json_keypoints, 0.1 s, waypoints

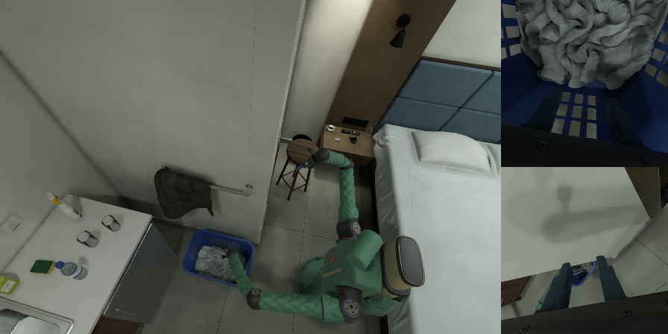R 504 -515 1017, 61 12 -78, -48 -73 -49, 33. L 826 6 184, -14 1 -99, -8 -100 0, 58. Camera 647 527 2362, 11 -58 -81, -97 -24 4
{"right": {"points": [430.9, -528.8, 1110.3, 517.2, -495.2, 1029.5, 491.8, -533.9, 1003.7]}, "left": {"points": [842.9, 4.6, 303.0, 822.7, -32.4, 184.2, 828.7, 45.0, 184.4]}}

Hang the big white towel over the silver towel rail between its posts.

{"right": {"points": [431.6, -529.5, 1111.4, 517.0, -494.7, 1030.2, 491.6, -533.3, 1004.2]}, "left": {"points": [834.4, 4.6, 233.1, 814.8, -33.4, 114.5, 821.1, 44.0, 114.1]}}
